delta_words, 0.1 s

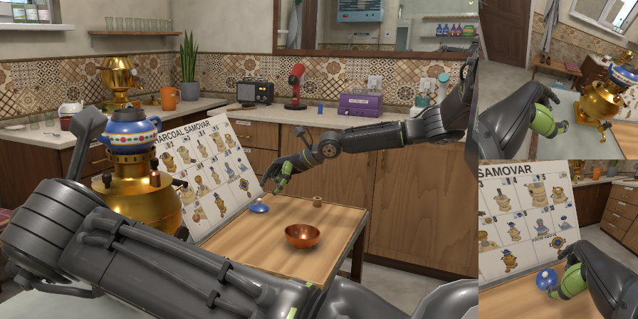R 92 441 1201, -58 77 -27, -42 0 91, 41, tips 15 9 124, 15 86 126, 6 43 74, -10 40 66, -22 39 60. L -199 245 482, 19 58 79, 97 0 -23, 24, tips 15 -20 124, 15 -74 125, 7 -44 74, -10 -40 66, -22 -39 59. Base. Camera 1279, 0 28 96, 100 0 0

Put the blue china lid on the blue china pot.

R left 6 down 9 near 5 tipaway 0 close 13t500510500i500491500m500500500r500500500l500500499 L right 0 tipaway 0 close 1t500500500i500500500m500500500r500500500l500500500 B500500500
